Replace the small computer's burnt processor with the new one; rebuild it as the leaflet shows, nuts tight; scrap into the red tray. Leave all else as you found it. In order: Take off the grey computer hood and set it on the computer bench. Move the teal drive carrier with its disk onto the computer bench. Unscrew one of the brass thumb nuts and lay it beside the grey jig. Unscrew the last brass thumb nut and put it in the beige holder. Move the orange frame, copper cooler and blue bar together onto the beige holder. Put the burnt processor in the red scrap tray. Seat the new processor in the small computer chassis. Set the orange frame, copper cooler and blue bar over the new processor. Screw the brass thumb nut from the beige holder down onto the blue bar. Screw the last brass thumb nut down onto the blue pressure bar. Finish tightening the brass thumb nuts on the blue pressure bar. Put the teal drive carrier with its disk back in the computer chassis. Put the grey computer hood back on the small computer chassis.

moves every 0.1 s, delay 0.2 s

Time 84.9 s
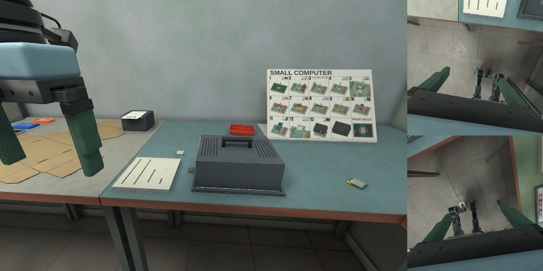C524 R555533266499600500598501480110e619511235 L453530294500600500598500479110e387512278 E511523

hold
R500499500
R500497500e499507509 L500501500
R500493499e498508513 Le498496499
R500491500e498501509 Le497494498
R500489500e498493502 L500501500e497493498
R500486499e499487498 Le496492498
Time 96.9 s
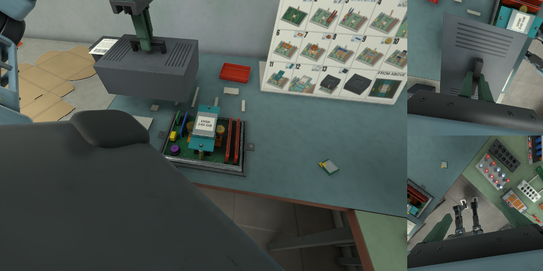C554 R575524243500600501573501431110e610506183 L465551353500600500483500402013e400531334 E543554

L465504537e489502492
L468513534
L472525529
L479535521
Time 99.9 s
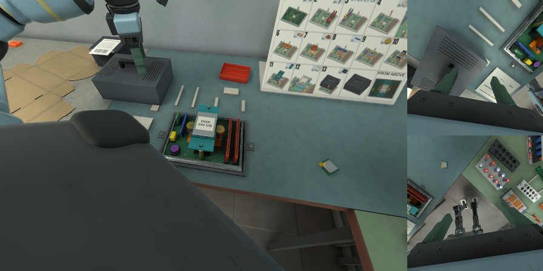C554 R576524243500600501573501431110e610506184 L459567357500600501529501404074e391535328 E543554

L536501459499472500500e525486514
L536501460500472500500e528482514
L536500459500472499500e532480513
L536500459500472499500
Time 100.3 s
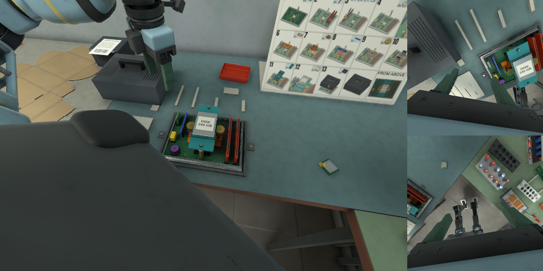C554 R576524243500600501573501431110e610506184 L475567339499600500566501425074e400530334 E543554

L536502460499472499500
L536504460499473499500
L531512466500477500500
L521522477500484500500
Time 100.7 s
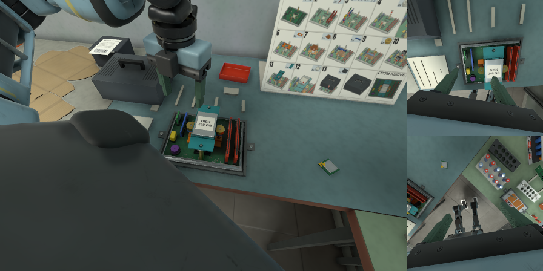C554 R575524243500600501573501431110e610506184 L490567322500600501591500458074e416522340 E543554

L511525487499491499500e516502503
L504519495499496499500
L501511499
hold
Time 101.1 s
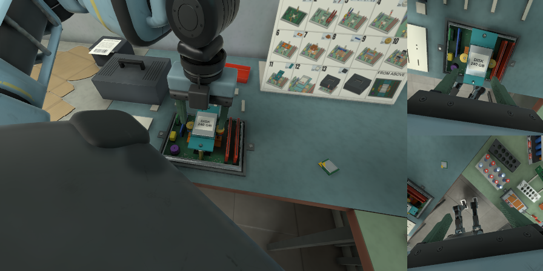C554 R575524243500600501573501431110e610506184 L500575311499600500598501482074e429520343 E543554

hold
hold
L500503500
L500506501
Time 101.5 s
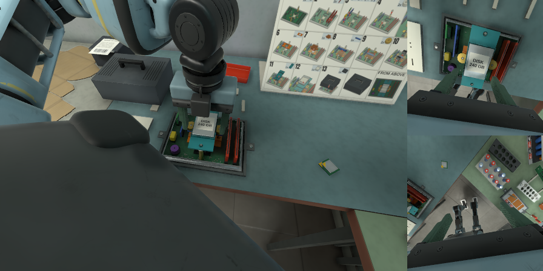C554 R575524243500600501573501431110e610506184 L500578310500600500599500483074e430520343 E543554

L500510501
L500511500
L500510500
L500507500
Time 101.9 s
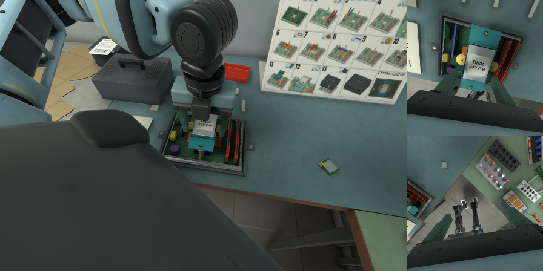C554 R575524243500600501573501431110e610506184 L500581310500600500599500483074e430522343 E543554

L500504500
hold
hold
hold
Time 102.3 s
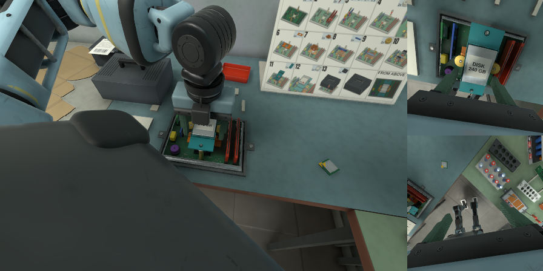C554 R575524243500600501573501431110e610506184 L500583310500600500599500483074e430523344 E543554

L500500500500500500495
hold
L500500500500500500495
hold
L500500500500500500495
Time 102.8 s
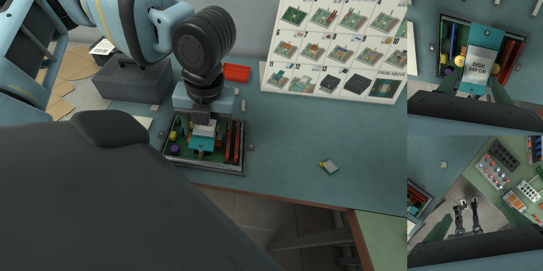C554 R575524243500600501573501431110e610506184 L500583310500600500599500483065e430523344 E543554

hold
L500500500500500500495
hold
L500500500500500500495
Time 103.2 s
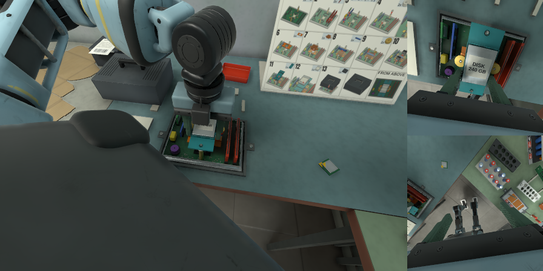C554 R575524243500600501573501431110e610506184 L500583310500600500599500483058e430523344 E543554

hold
L500497500
L500493500
L501486502500501500500
L502479504500503500500
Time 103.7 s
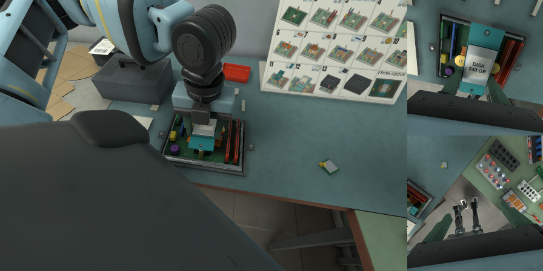C554 R575524243500600501573501431110e610506184 L500583310500600500599500483057e430523343 E543554

L504481509500510500500
L506489519500521500500e498497499
L509496526500528500500
L510499529500531500500
